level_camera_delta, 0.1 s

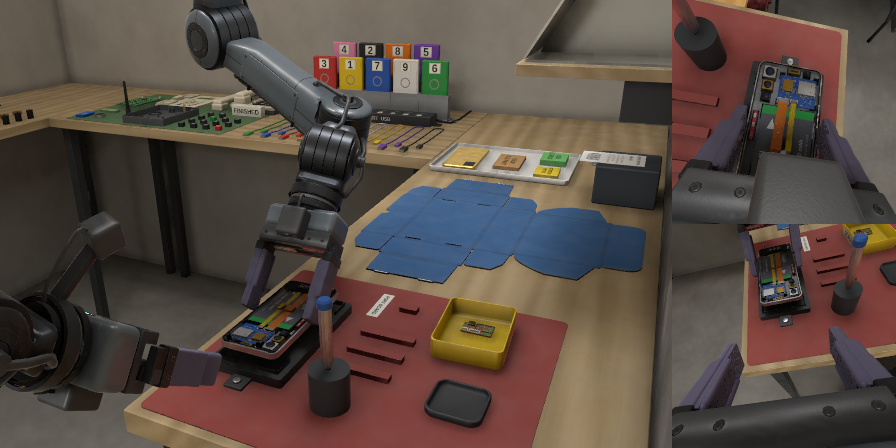R -167 323 494, 36 57 74, 90 1 -44, 90. L -76 378 681, -30 73 -61, -90 1 44, 76. Base. Camera 426, -1 37 93, 100 2 0

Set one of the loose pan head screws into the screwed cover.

R500500500 L500491500500500500490 B500500500
